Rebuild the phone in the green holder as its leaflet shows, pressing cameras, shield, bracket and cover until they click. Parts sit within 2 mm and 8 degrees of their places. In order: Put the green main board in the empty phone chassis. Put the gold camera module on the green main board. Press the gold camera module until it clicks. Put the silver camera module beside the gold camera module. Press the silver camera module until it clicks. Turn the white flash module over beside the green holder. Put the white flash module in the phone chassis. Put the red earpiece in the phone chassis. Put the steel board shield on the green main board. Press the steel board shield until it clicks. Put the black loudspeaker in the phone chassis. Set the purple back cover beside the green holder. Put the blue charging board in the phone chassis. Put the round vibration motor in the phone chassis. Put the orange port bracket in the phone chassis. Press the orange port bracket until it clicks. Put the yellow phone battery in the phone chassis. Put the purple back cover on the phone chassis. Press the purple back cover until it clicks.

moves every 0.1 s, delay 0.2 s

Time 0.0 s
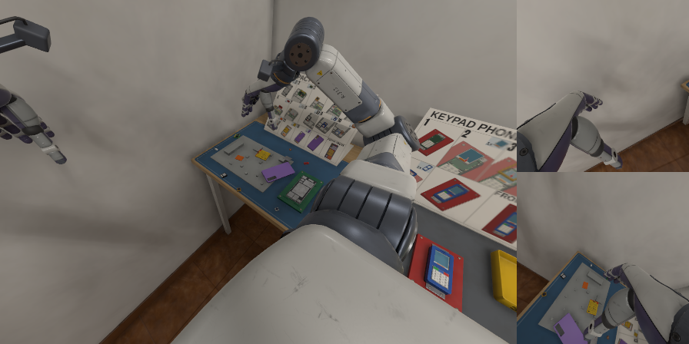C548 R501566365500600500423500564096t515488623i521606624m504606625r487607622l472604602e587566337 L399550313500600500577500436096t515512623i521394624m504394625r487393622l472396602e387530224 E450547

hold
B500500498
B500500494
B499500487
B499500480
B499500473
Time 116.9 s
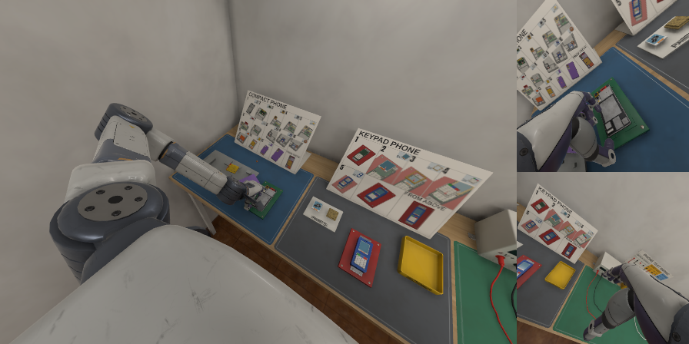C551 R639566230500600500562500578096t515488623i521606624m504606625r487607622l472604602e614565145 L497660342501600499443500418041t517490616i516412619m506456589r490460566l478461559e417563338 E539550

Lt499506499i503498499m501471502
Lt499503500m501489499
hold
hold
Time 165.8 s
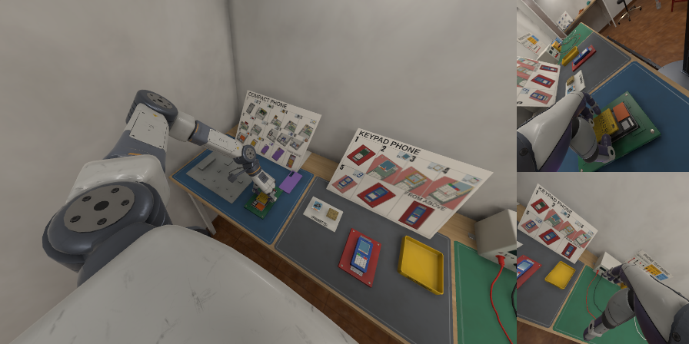C551 R639565230500600500562500578096t515488623i521606624m504606625r487607622l472604602e614566145 L507662348500600500418500557026t516481607i516425608m507455563r490457556l478458551e433559346 E539550

L499506501
L500506500
L500505499
L500503500
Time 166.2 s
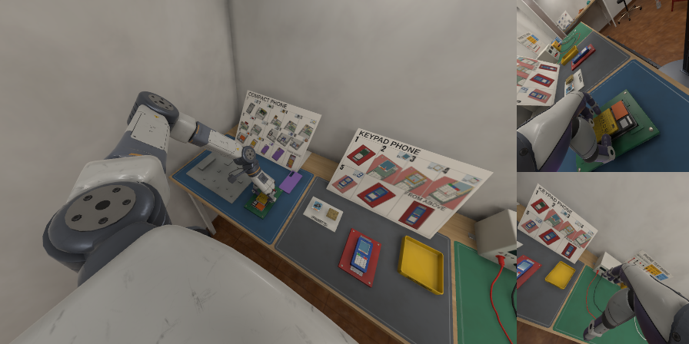C551 R639565230500600500562500578096t515488623i521606624m504606625r487607622l472604602e614566145 L507664349500600500418500557026t516481607i516425608m507455563r490457556l478458551e433560346 E539550

L500503500
L500503500
hold
L500500500
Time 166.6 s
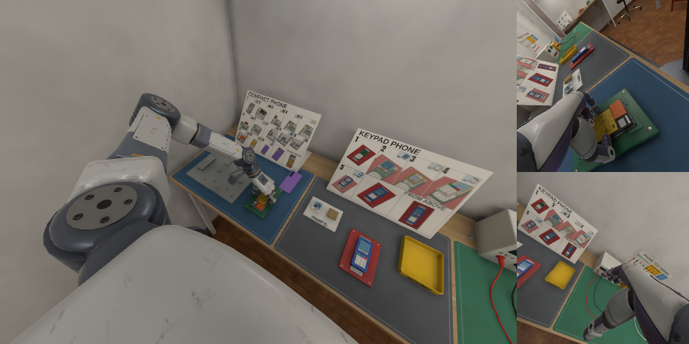C551 R639565230500600500562500578096t515488623i521606624m504606625r487607622l472604602e614566145 L507666348500600500418500557026t516481607i516425607m507455563r490457556l478458551e434561346 E539550

hold
hold
hold
hold
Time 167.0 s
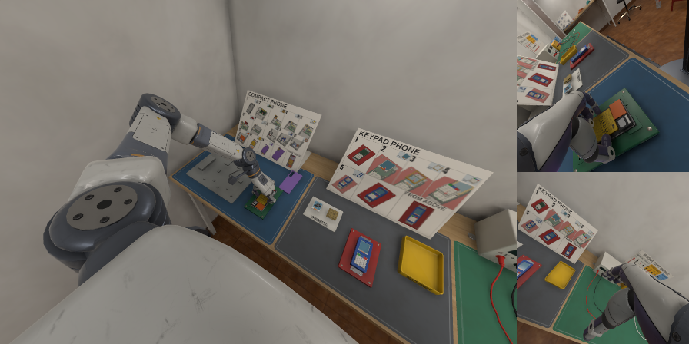C551 R639565230500600500562500578096t515488623i521606624m504606625r487607622l472604602e614566145 L507666348500600500418500557026t516481607i516425607m507455563r490457556l478458551e434561346 E539550

hold
Lt500496499i501504499
Lt500499500i500501500
Lt499502501i500498500
Lt499504501i499496500
hold
Lt500502500m500501505r500501502l500501501
Lm500501506r500502506l501502505
Lm500500506
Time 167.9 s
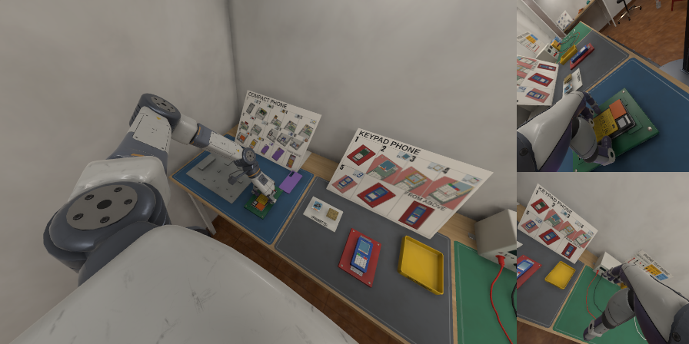C551 R639565230500600500562500578096t515488623i521606624m504606625r487607622l472604602e614566145 L507666348500600500418500557031t516484608i516422608m507455563r490457556l478458551e434561346 E539550

L500498500m500500506l500501503
L500496500m500501505r500500502l500500502
L500488500m500501504r500500502
L500477500l500500502
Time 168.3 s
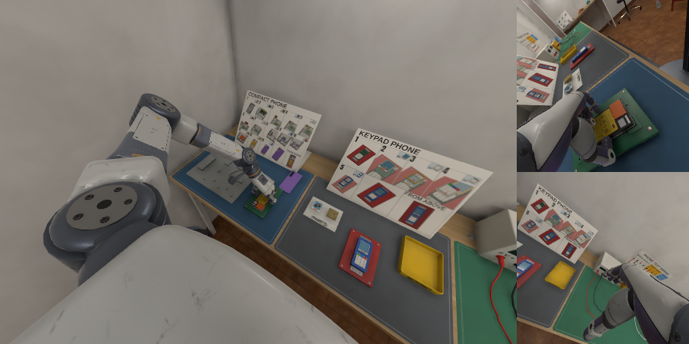C551 R639565230500600500562500578096t515488623i521606624m504606625r487607622l472604602e614566145 L507666348500600500418500557031t516485607i516422608m507456570r490459561l479460555e434561346 E539550

L500476500r500500502
Lm500500501r500500502l500500502
L500498500
hold
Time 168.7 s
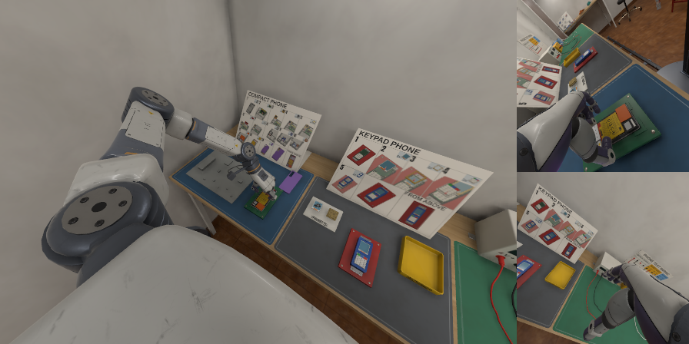C551 R639565230500600500562500578096t515488623i521606624m504606625r487607622l472604602e614566145 L507658348501600500418500557031t516485607i516422608m507457574r490459564l478460557e431557345 E539550

Lr500501501l501500501
hold
Li500500501
Lt501502504i500497506m499500504
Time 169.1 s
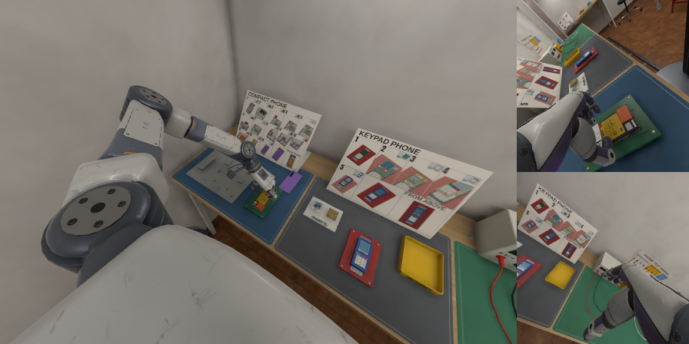C551 R639565230500600500562500578096t515488623i521606624m504606625r487607622l472604602e614566145 L507658348500600500418500557031t516485607i516422608m507457574r490459565l478460559e430556345 E539550

Lt502509512i502488514m499495523
Lt501518516i504479516m498472544
Lt499523511i505479510m498448544l500501500
Lt500518504i505490503m498447527
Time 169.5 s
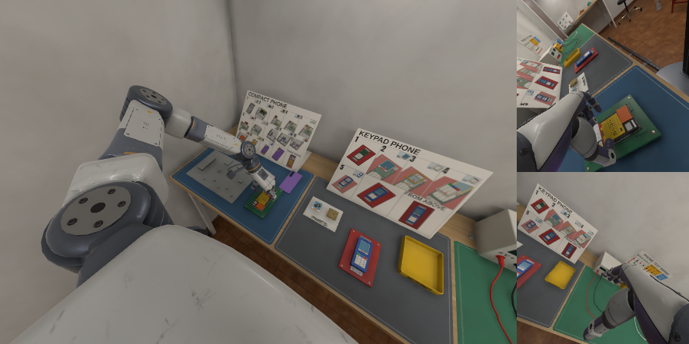C551 R639565230500600500562500578096t515488623i521606624m504606625r487607622l472604602e614566145 L507658348500600500418500557041t517490616i516413619m507456589r490460566l479460559e431556345 E539550

Lt499509500i505495499m503465507
Lt499504499m503482500
hold
Lm501496500
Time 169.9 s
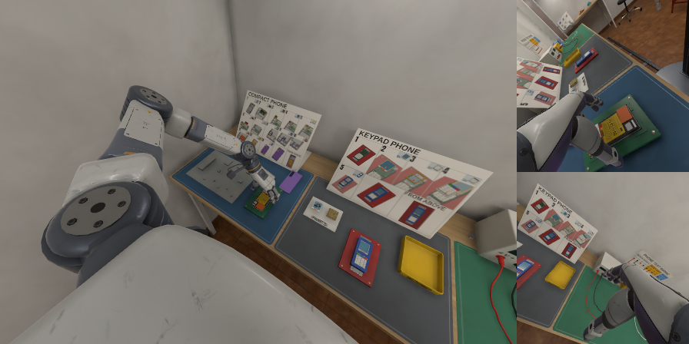C551 R639565230500600500562500578096t515488623i521606624m504606625r487607622l472604602e614566145 L507658348500600500418500557096t516511623i523396625m505400625r490460566l479461559e431556345 E539550

hold
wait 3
L503496503t499487501i500512501m500508500
L508494506t499483501i500516501m500512500
L518495513t500485501i500515501m500512500
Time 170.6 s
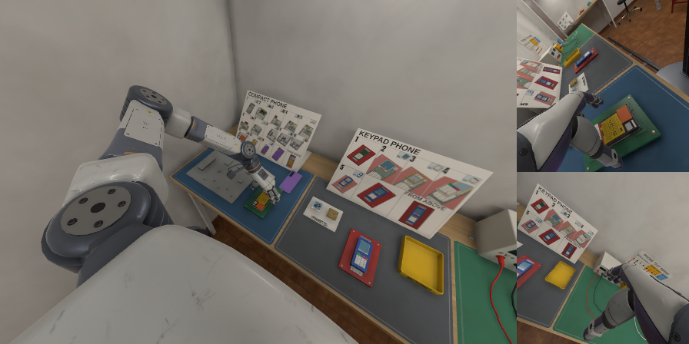C551 R639565230500600500562500578096t515488623i521606624m504606625r487607622l472604602e614566145 L507658348500600500418500557096t516512623i524395624m506394625r490460566l479461559e431556345 E539550

L526498519501501500500t500487500i500513500m500512500
L535499525501502499500t500493500i500506500m500512500
L540500529502502500500t500494500i500505500m500510500
L541500530502502500500t500497500i500502500m500505500
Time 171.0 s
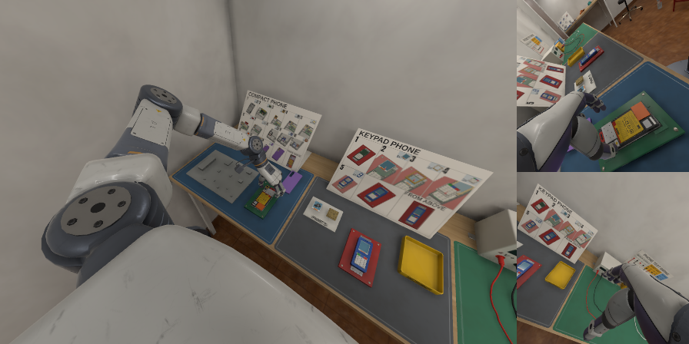C551 R639565230500600500562500578096t515488623i521606624m504606625r487607622l472604602e614566145 L515656355501600501418500558065t515493624i524415625m506410625r490460566l479461559e437557347 E539550

L539500528t500497500m500500499
L533500524502501499500t500493500i500504500m500502500r500500499l500499499
L528501520502501499500t500498500i500502500r499500500l500499500
L522505516t500501500i499500500m500502500r500500501
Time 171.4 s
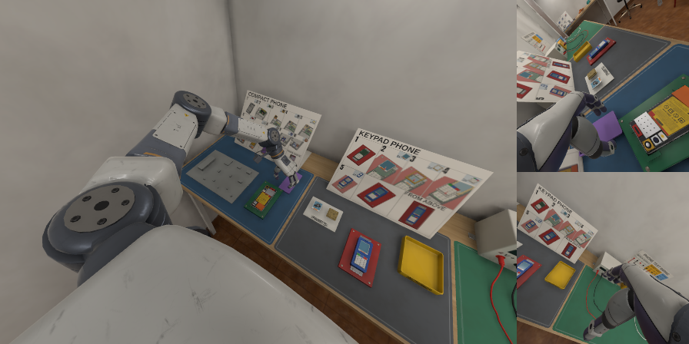C551 R639565230500600500562500578096t515488623i521606624m504606625r487607622l472604602e614566145 L532656367501600502420500560056t515488624i524418625m506416625r490460566l479461559e454561350 E539550

L516508512501501500500i500499500r500500501l500500501
L508509507i500499500
L503509503
hold
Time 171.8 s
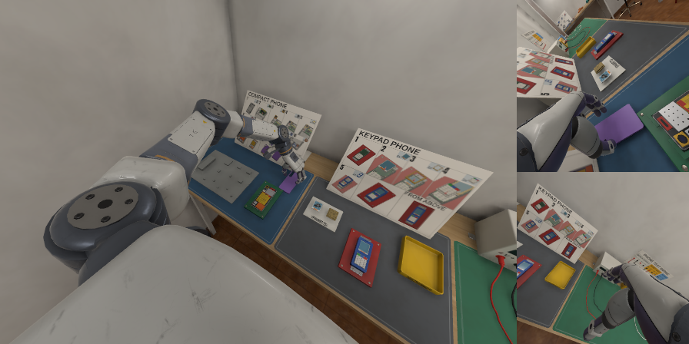C551 R639565230500600500562500578096t515488623i521606624m504606625r487607622l472604602e614566145 L541658373502600504421499561054t515487624i523419625m506419625r490460566l478460559e467567349 E539550

L499502500
hold
hold
L500503500
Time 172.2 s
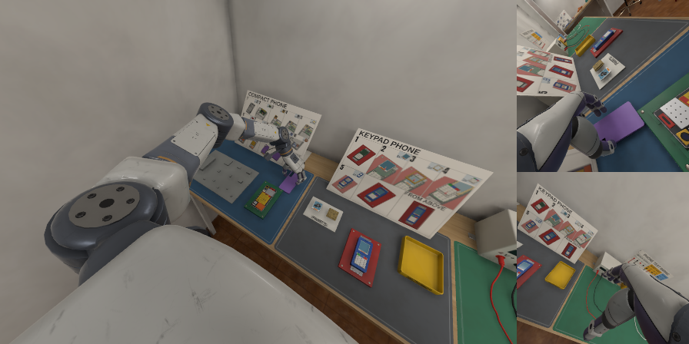C551 R639565230500600500562500578096t515488623i521606624m504606625r487607622l472604602e614566145 L541660374502600504421499561054t515488624i524419625m506419625r490460566l478461560e469569348 E539550

L500506500
L500508499500500501500
L501508500501500501500
L500507500
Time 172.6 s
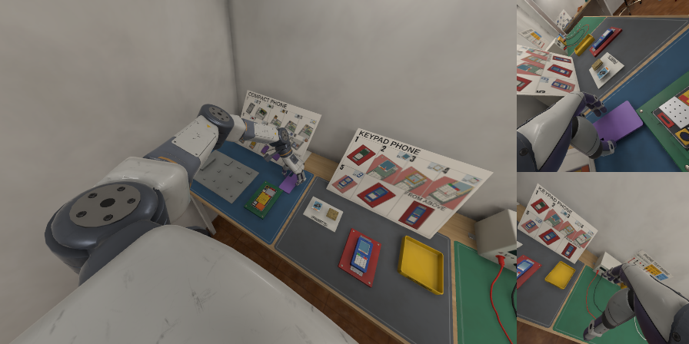C551 R639565230500600500562500578096t515488623i521606624m504606625r487607622l472604602e614566145 L541662374502600504421499561054t515488624i524419625m506419625r490460566l478461560e469570348 E539550

L500504500
L500502500
hold
hold
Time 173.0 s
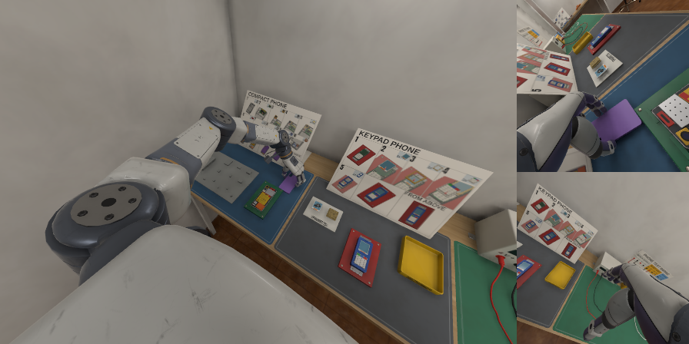C551 R639565230500600500562500578096t515488623i521606624m504606625r487607622l472604602e614566145 L541664374501600505421498561054t515488624i524419625m506419625r490460566l478461560e470571348 E539550

Lm500504500
hold
Lt500499500m500499500
Lt501493500i500503500m500501500r500500499l501500499
Lt501491500i500504500m500502500r500500497l501500498
Ll501500497
Li500504500m500504500r500500497
Lt500493499r500499498l500500498
